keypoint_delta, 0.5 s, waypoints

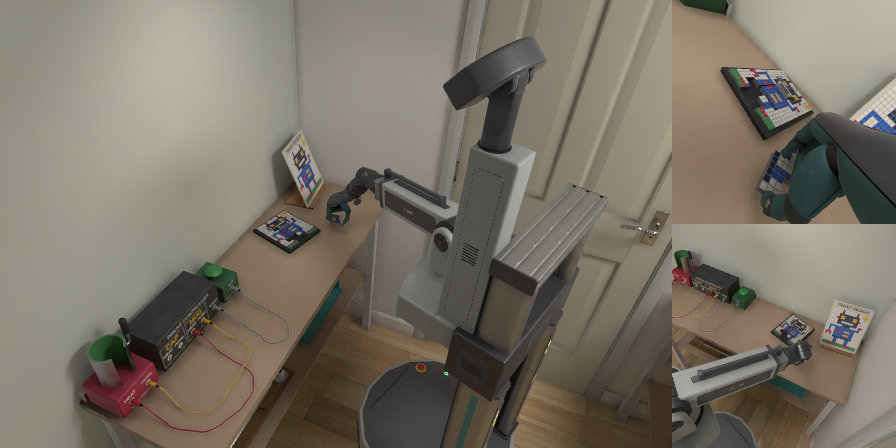R 12 1167 1517, 1 100 -1, -96 1 27, 23, tips 15 15 122, 16 75 123, 7 31 74, -8 28 67, -16 30 59. Base. Camera 1227, 0 62 79, 100 -1 0

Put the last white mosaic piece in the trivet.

R441500481474501491522500514t502523495i502476495m500501497r499500495l500501498 B501499500
